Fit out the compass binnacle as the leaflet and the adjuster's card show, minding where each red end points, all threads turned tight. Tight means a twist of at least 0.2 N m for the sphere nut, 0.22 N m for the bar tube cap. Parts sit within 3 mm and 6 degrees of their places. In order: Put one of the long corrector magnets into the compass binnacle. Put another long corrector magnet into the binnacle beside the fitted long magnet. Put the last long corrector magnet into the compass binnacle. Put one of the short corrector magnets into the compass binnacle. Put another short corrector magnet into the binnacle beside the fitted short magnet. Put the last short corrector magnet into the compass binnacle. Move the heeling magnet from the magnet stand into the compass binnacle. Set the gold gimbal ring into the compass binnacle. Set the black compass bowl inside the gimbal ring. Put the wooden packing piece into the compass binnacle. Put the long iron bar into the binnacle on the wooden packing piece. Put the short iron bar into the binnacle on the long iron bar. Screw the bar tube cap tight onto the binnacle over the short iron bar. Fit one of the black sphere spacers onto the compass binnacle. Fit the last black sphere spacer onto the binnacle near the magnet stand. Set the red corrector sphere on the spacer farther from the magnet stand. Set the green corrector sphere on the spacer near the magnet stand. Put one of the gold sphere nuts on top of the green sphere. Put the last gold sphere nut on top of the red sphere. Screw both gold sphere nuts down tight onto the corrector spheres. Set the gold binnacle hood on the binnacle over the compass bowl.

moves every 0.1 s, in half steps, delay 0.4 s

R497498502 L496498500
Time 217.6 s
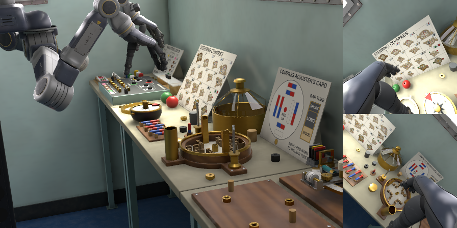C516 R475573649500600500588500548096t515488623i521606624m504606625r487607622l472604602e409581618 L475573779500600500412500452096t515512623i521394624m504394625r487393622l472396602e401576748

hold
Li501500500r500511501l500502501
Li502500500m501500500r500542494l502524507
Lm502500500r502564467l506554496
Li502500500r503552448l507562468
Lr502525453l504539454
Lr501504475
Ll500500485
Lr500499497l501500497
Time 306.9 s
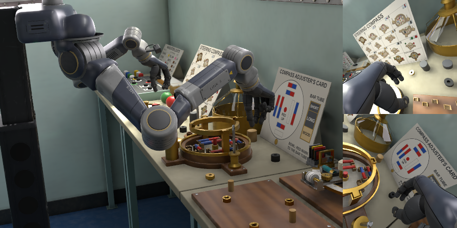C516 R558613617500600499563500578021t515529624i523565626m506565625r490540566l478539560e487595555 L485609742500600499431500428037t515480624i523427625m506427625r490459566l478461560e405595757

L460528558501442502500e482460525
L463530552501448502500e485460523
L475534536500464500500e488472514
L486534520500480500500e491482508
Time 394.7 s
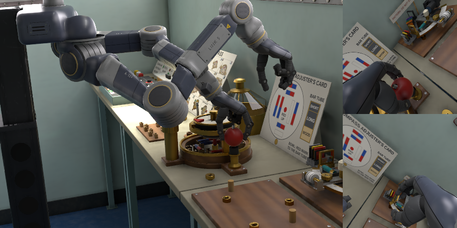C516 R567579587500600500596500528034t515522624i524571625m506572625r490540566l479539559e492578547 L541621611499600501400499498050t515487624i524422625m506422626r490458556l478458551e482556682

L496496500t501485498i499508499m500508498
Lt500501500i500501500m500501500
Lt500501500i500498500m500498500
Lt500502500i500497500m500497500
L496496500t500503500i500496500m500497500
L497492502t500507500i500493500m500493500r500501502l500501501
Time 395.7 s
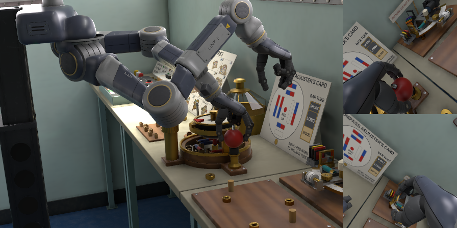C516 R567579587500600500596500528034t515522624i524571625m506572625r490540566l479539559e492578547 L541622611499600501400499498057t515490625i524417626m506418626r490458556l478458551e482556682

L474450597500488500500t500499500r500500502l501501504e499462589
L470466615500486500500r500500502l500499503e492468600
L470480622501484502500r500500502l501500502e483478605
L468486623499482503500r500500502e475480603
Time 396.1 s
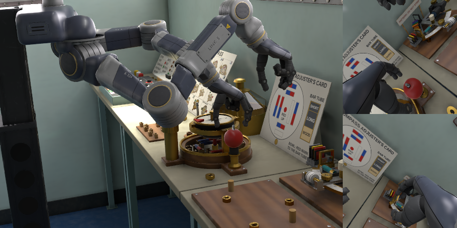C516 R567579587500600500596500528034t515522624i524571625m506572625r490540566l479539559e492578547 L539610617499600501400499495069t515495625i523412626m506411625r490460562l478461556e483551687

L468494623500482500500r500500502e469486600
L469498625500484500500e460490598
L469500625501484502500e452492596
L468502623501484502500e445492591
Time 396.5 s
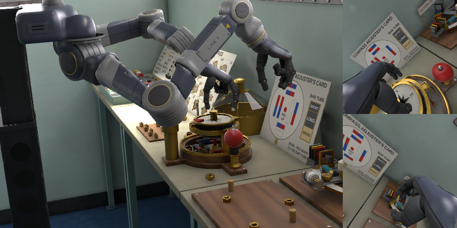C516 R567579588500600500596500528034t515522624i524571625m506572625r490540566l479539559e492577547 L534603642499600500401499484067t515494624i523412626m506412625r490459564l479461559e481544709

L468506623500484500500e437492586
L468508623500484500500e431498580
L470508622500484500500e427502573
L470510622500484500500e421502567
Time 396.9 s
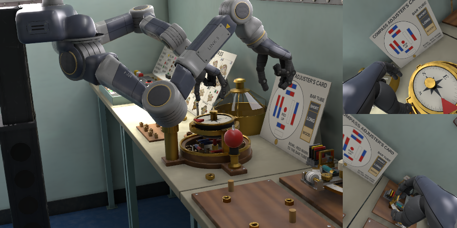C516 R567579587500600500596500528034t515522624i524571625m506572625r490540566l479539559e492578547 L527603669499600500404499472067t515494624i523412626m506412625r490460566l479461560e472541731

L468512623501484502500e419504560
L467512622501482502500e418504551
L469510621500484500500e414504544
L470510622502484499500e415504537
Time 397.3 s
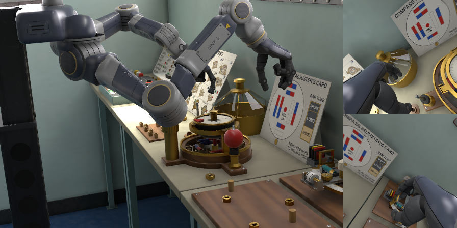C516 R567579587500600500596500528034t515522624i524571625m506572625r490540566l479539559e492578547 L522605693499600500408499461067t515494624i523412626m506412625r490460566l479461560e456540750

L470512622502484499500e420508529
L471512620500484500500e423506523
L470512622500484500500e430508516
L470512622502484499500e434508511
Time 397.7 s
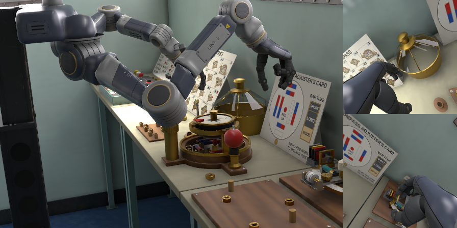C516 R567579588500600500596500528034t515522624i524571625m506572625r490540566l479539559e492578547 L515607720499600500413499450067t515494624i523412626m506412625r490460566l479461560e437540762

L469512621502482499500e446510507
L471512620500482500500e452512505
L471512620500484500500e460512503
L469516621502484499500e470512501
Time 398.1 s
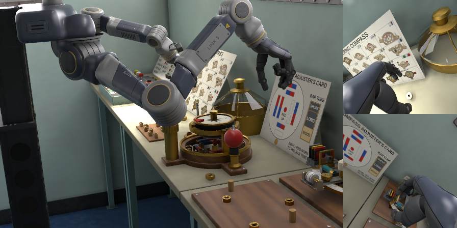C516 R567579588500600499596500528034t515522624i524571625m506572625r490540566l479539559e492577547 L508610751499600500421499438067t515494624i523412626m506412625r490460566l479461560e419542767

L470516618502484499500e478518502
L471516620502484499500e485522502
L471516620502484499500e497522502
L470518618500484500500e504528502
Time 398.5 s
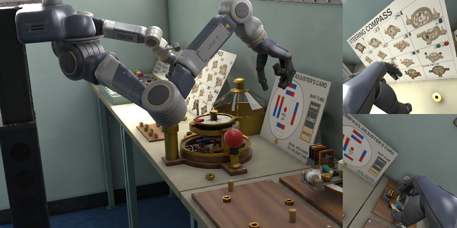C516 R567579588500600499596500528034t515522624i524571625m506572625r490540566l479539559e492577547 L502614778499600499430499429067t515494624i523412626m506412625r490460566l479461560e407544768

L470522618500484500500e513530502
L472526617502484499500e523536503
L475530610502484499500e532538500
L476532598502486499500e541542499
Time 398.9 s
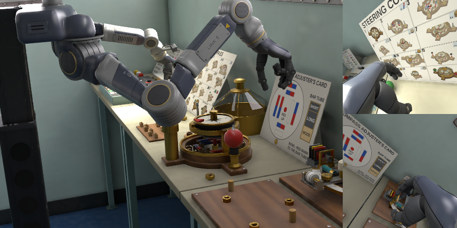C516 R567579588500600499596500528034t515522624i524571625m506572625r490540566l479539559e492578547 L496618805500600500439500421067t515494624i523412626m506412625r490460566l479461560e403548769

L482536568502490499500e535538496
L490536538502494499500e530530496
L498520515
hold
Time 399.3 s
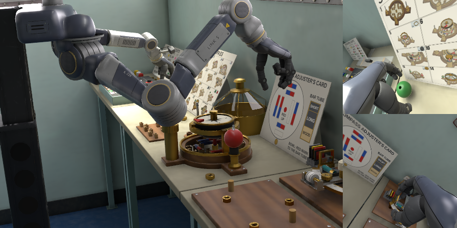C516 R567579588500600499596500528034t515522624i524571625m506572625r490540566l479539559e492577547 L490624830500600499449499414067t515494624i523412626m506412625r490460566l479461560e408556769

L498498497
hold
hold
hold
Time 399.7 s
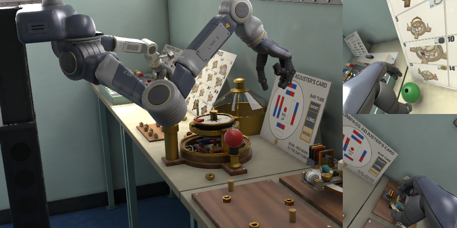C516 R567579588500600499596500528034t515522624i524571625m506572625r490540566l479539559e492577547 L488631839500600500452500412067t515494625i523412626m506412625r490460566l479461560e414562769

L501512497
L500526496
L500536496
L499538498
L499536498
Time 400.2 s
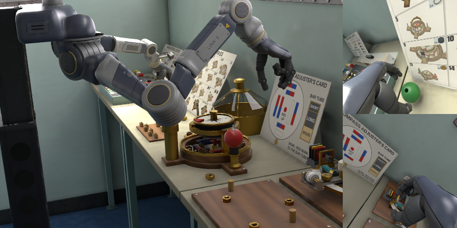C516 R567579588500600499596500528034t515522624i524571625m506572625r490540566l479539559e492578547 L488631838500600500452500412067t515494624i523412626m506412625r490460566l479461560e413562769

L499528498
L498514497
hold
L497498499
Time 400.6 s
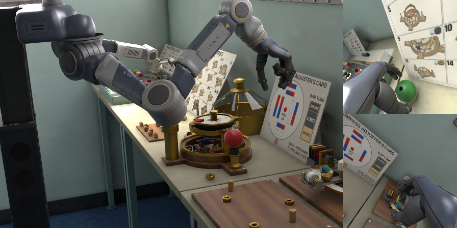C516 R567579588500600499596500528034t515522624i524571625m506572625r490540566l479539559e492577547 L488638838500600500452500412067t515494624i523412626m506412625r490460566l479461560e415567768

L497498499
Lt500496500i500503500m500504500
Li500504500m500505500
L499500498t500496500i500504500m500505500
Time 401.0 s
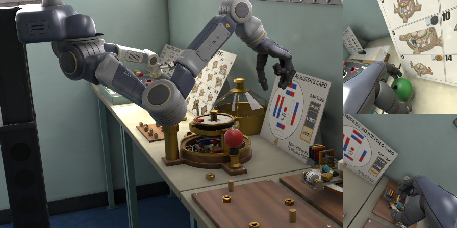C516 R567579588500600499596500528034t515522624i524571625m506572625r490540566l479539559e492577547 L488643838500600500452500412067t515494624i523412626m506412625r490460566l479461560e416569767

Lt500496500i500504500m500505500
Lt500496500i500504500m500505500
Lt500501500i500505500m500505500
Li500505500m500505500
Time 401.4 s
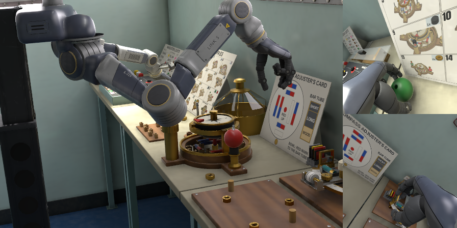C516 R567579588500600499596500528034t515522624i524571625m506572625r490540566l479539559e492577547 L488643838500600500452500412062t515492625i523414626m506415625r490460566l479461560e416569767

Li500505500m500502500
Li500505500m500499500
Lt500494500i500502500m500503500
Lt501483499i500507499m500508498r500500498l500499498
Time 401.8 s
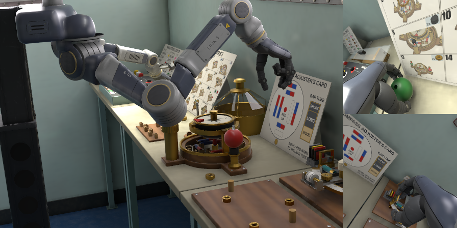C516 R567579588500600499596500528034t515522624i524571625m506572625r490540566l479539559e492577547 L488643838500600500452500412055t515490625i523418626m506420625r490460566l479461560e416570767

Lt502472496i499512498m500513497r500500497l501500497
L496498498t502471495i499515497m500514496
Lt502470494i498517497m500516496r500500497l501500497
L498492497r500500497
L501470486500502500500l500500497e489476504
L504446467500504500500r500500497l500500498e478458511
L511430436502510499500e459450510
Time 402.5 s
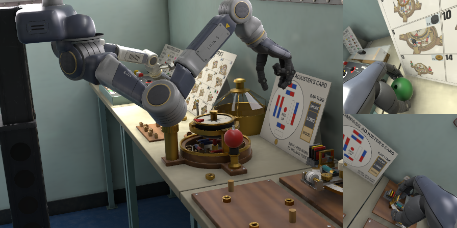C516 R567579588500600499596500528034t515522624i524571625m506572625r490540566l479539559e492577547 L488643838500600500452500412050t515488625i524423626m506423625r490460564l479461558e416570767

L516430402502514499500r500499497l500499498e456448508
Re501500502 L521440386500516500500e463452504
L523450382498518501500e475458501
L522458380498518501500r500499498l500499499e486466499
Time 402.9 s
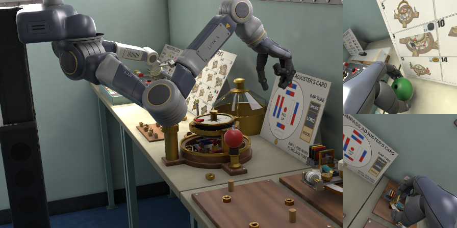C516 R567579588500600499596500528034t515522624i524571625m506572625r490540566l479539559e492577547 L489638835500600500451500413050t515488625i524423626m507423626r490460560l479461554e413565768

L522460380499518498500e495468499
L524464379499518498500e499472498
L524464379500518500500r499498499l500499499e513474499
L524464379500518500500e521478499
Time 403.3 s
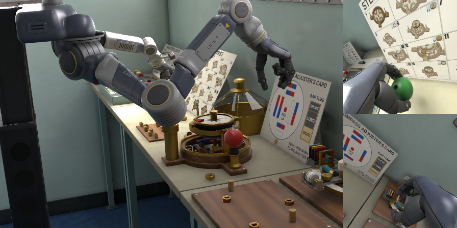C516 R566579588500600499596500528034t515522624i524571625m506572625r490540566l479539559e492577547 L493626812500600500441500420050t515488625i524423626m507423626r490459557l479460552e404554769

L523468377498518501500e528482500
L523470377497518499500e538484498
L524470379499518498500e543482498
L522470380500518500500e554486496
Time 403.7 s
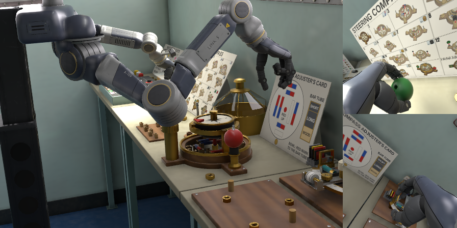C516 R567579588500600499596500528034t515522624i524571625m506572625r490540566l479539559e492577547 L498619786500600501430501428050t515488625i524424626m507424626r490458556l478459551e402548769

L521472378498518501500e563488493
L521472378498518501500e568486490
L522472380500518500500
L522474380500518500500e580520485
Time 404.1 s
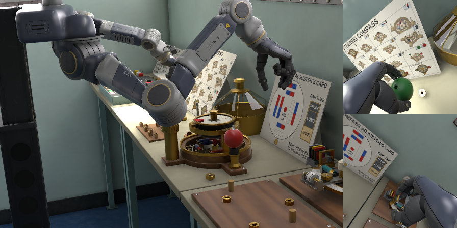C516 R567579588500600499596500528034t515522624i524571625m506572625r490540566l479539559e492577547 L504613759500600500421501438050t515488625i524423626m507424626r489457556l478458551e409544768

L522474380500518500500e584522481
L519476379498518501500e590502468
L520476381500518500500e591490458
L520480384499518498500e587492451
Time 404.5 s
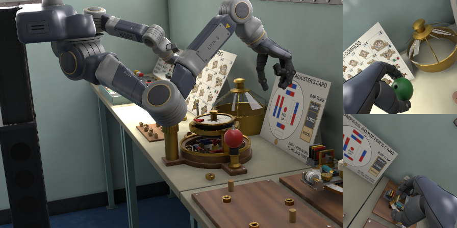C516 R567579588500600499596500528034t515522624i524571625m506572625r490540566l479539559e492577547 L508608735500600500414500448050t515488625i524423626m507424626r489457556l478458551e424541766

L518484394499516498500e577494450
L513494420500512500500e559500458
L507506449500508500500e540510469
L501506478e518508487
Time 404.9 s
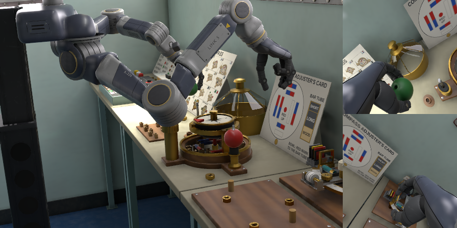C516 R567579588500600499596500528034t515522624i524571625m506572625r490540566l479539559e492577547 L514603705500600501407500462050t515488625i524423626m507424626r489457556l478458551e443543759

Le503502498
hold
hold
hold
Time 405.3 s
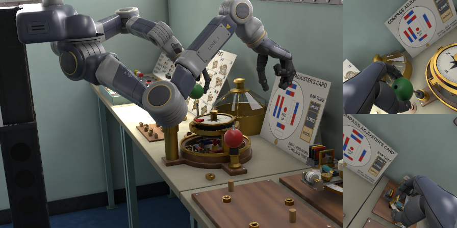C516 R567579587500600500596500528034t515522624i524571625m506572625r490540566l479539559e492577547 L517602688500600501404500471050t515488625i524424626m507424626r489457556l478458551e457543750

hold
hold
L497496502
hold
